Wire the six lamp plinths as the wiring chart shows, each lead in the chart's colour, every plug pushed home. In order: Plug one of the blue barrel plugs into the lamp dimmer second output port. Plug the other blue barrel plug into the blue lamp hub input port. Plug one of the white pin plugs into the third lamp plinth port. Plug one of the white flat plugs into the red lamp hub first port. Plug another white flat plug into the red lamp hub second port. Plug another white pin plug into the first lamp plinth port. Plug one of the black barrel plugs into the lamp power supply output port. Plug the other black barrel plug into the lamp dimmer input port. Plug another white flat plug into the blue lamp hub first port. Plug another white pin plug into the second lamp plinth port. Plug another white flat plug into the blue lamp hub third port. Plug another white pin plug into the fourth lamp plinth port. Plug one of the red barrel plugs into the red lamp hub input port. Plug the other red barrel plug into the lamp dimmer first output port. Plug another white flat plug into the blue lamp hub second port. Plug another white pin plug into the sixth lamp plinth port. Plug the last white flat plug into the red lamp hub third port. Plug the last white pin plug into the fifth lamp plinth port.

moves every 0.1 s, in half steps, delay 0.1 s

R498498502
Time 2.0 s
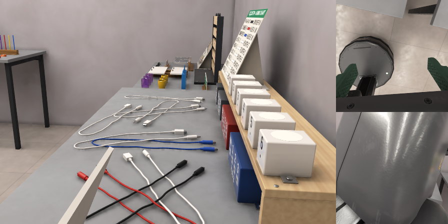C516 R397538349500600500521500402110e331428391

B502502499
B506506497
B511512494
B516519492
B522525489
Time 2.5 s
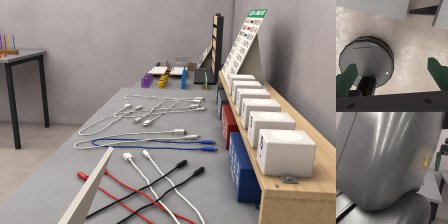C516 R399538353500600500520500402110e335428396

B527530486
B531534484
B535539482
B539542480
B542545478
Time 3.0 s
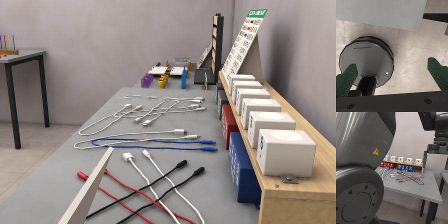C516 R410538369500600500513500401110e348428416

B544548477
B545550477
R500500502 B546550477
B546550476
B546550476
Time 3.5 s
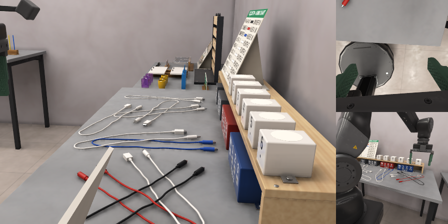C516 R426538390500600500504500400110e369428442

B545549477
B543546479
B540543480
B536540481
B533537483
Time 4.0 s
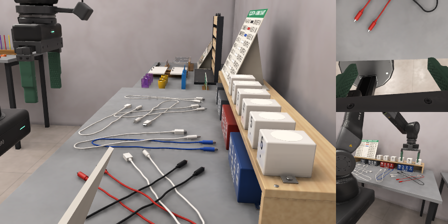C516 R443538407500600500496500400110e390428464

B529532485
B524527487
B519521490
B514515493
B508509496
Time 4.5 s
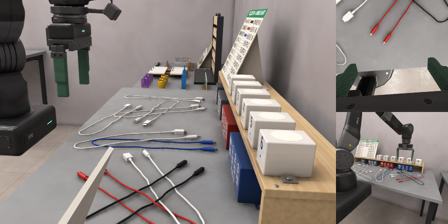C516 R453538416500600500491500400110e402428475

hold
hold
hold
hold
hold
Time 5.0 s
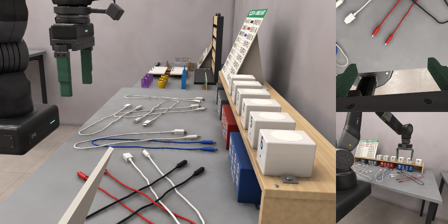C516 R453538417500600500491500400110e403428476

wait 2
R498502502
R498512502e500512500
R500524502e500528500
R500534502e500538500
R500544502e502540498
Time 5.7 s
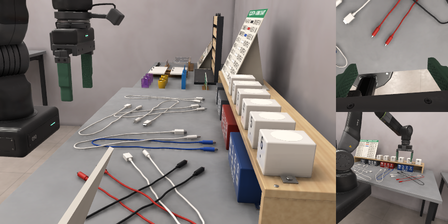C516 R453542417500600500491500400110e403433476

R498550502e504542496
R498544502e502542498
R498538502e500540500
R500538500e500540500
R500538500e500540500
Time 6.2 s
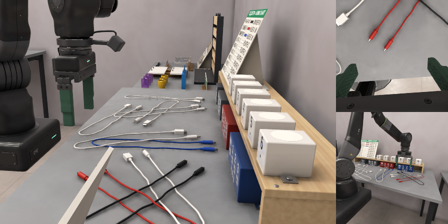C516 R453555417500600500491500400110e404445475

R500538502e500540500
R498538502e500540500
R498538502e500540500
R498538502e500540500
R500538502e500540500
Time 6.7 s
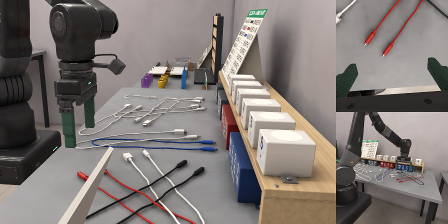C516 R453566417500600500491500400110e404456475

R500536502e500540500
R500538502e500540500
R498536502e498540500
R498530502e496538504
R500518502e494530504
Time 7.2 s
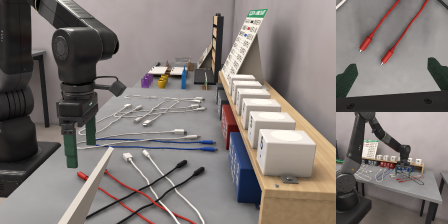C516 R453577417500600500491500400110e403467475

hold
hold
hold
hold
hold
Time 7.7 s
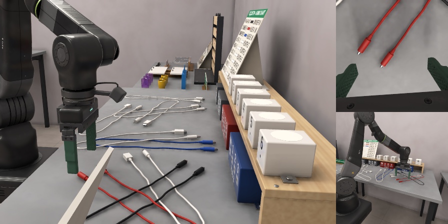C516 R453578417500600500491500400110e403469476

R513494519500500496497
R530486540499500490490
R549476565497500482500
R566470584497500476483
R573466594499502474500
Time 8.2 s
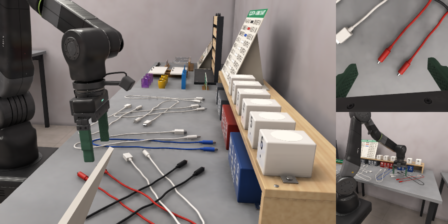C516 R464574430512599498491500400095e398466484

R575464596499502474490
R577464596497500472500
R577464598497500472493
R577464598499500472500
R577464596499500474494
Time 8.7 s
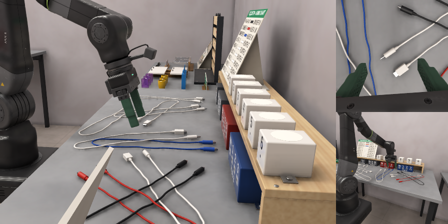C516 R485564456537593496490499401078e391464493

R573464592499500474500
R568466586499500474497
R551474565499500480500
R534484542499500488500
R517492521500500494500
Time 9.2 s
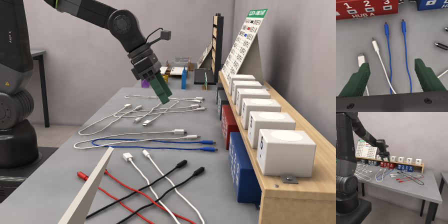C516 R501557476553585494489499401070e390464497

hold
R500498500500500498500
hold
hold
R515512489500500502492
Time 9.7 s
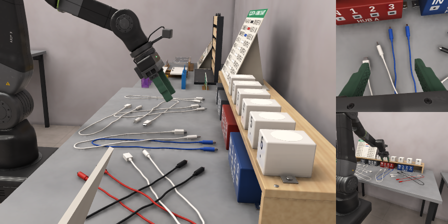C516 R502556477554584494489500401070e390464497

R531524478502500504474
R552540465502500508500
R566550455500500508460
R573556454499500510460
R566554457501500510476
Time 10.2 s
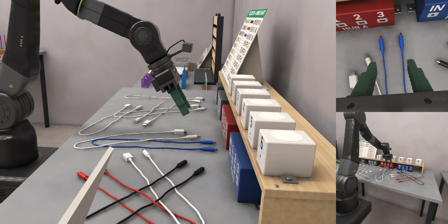C516 R517568467548588495490500401028e413470494

R546546468
R521534483500500502500
R506516494
R500504500
hold
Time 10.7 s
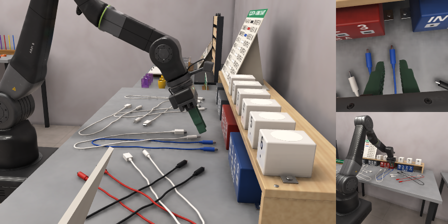C516 R524576462545589495490500401023e423475491

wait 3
R498498500
hold
hold
R506516500
R514536499
R518546497
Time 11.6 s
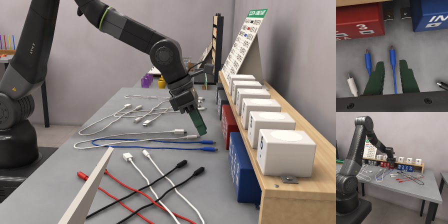C516 R526580462545589495490500401023e426476491

R516546497
R508538498
R502528500
R500514500
hold
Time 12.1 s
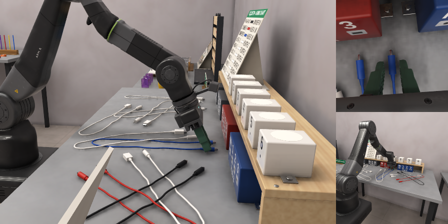C516 R528590461545589495490500401023e433480490

hold
R498498500500500500485
hold
hold
R498498502
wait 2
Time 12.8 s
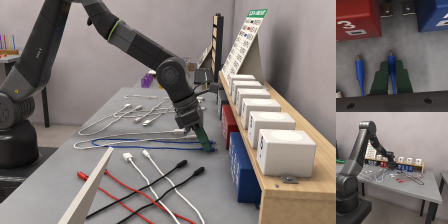C516 R528589462545589495490500401010e433480490

R498494500
R496480500
R494464502
R494460502
R494464502
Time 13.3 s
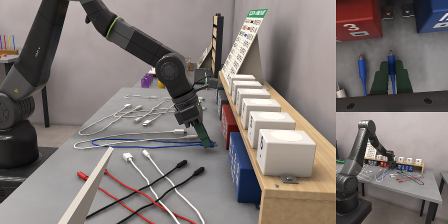C516 R528584462545589495490500401010e429478490

R496478502
hold
hold
hold
R499498520
